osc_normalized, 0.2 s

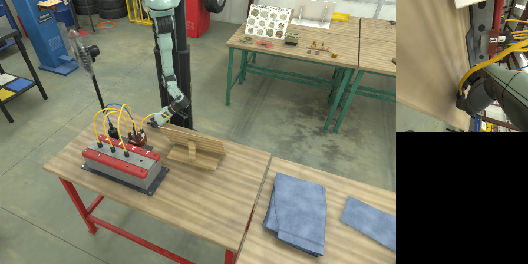R 412 -53 12, -37 -63 -68, 87 -49 -2, 7, tips 16 37 148, 23 74 150, 8 53 79, -14 49 71. Base. Camera 1749 381 1186, -73 -8 -67, -9 100 -2

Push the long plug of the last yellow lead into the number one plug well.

[0.000, 0.000, 0.000, 0.000, 0.000, 0.000, 1.00, -0.003, 0.007, -0.003, 0.000, -0.007, -0.002, 0.000, 0.003, -0.006, 0.000, 0.002, -0.008, 0.000, 0.000, 0.000]
